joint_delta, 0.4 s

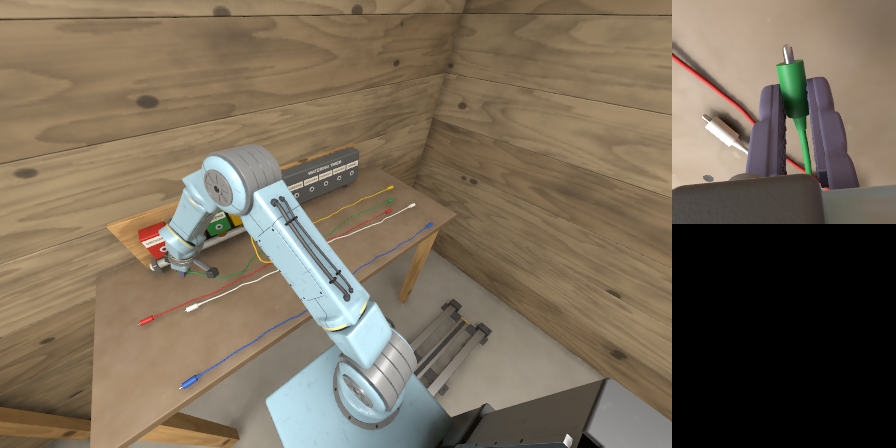R joints -11 42 19 98 -7 21 -30, 606 277 77, 28 33 -90, 76 -65 0, 13. Torso joints 493. Base. Camera 6 136 665, 58 -43 -69, -60 -80 0

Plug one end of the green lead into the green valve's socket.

R391450308543565461715487 B500500500
